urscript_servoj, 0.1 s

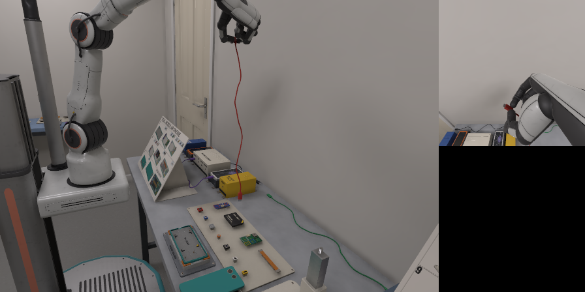R joints 44 7 64 15 104 -42, 565 -184 626, 17 60 -78, 97 -26 1, 0, tips 24 52 154, 26 80 156, 9 64 89, -15 61 79, -31 59 72. Torso joints 490. Base. Camera 96 -1029 590, 42 84 -33, 90 -44 4
servoj([0.7704, 0.1214, 1.1173, 0.2559, 1.8080, -0.7323])
rq_move(255)
set_thumb([0.024, 0.052, 0.154])
set_index([0.026, 0.080, 0.156])
set_middle([0.009, 0.064, 0.089])
set_ring([-0.015, 0.061, 0.079])
set_little([-0.031, 0.059, 0.072])
set_torso([0.490])
set_base([0.000, 0.000, 0.0000])

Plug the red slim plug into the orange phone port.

servoj([0.7651, 0.0087, 1.2480, 0.2541, 1.7957, -0.7440])
rq_move(254)
set_thumb([0.026, 0.061, 0.149])
set_index([0.027, 0.070, 0.151])
set_ring([-0.015, 0.062, 0.079])
set_little([-0.030, 0.059, 0.073])
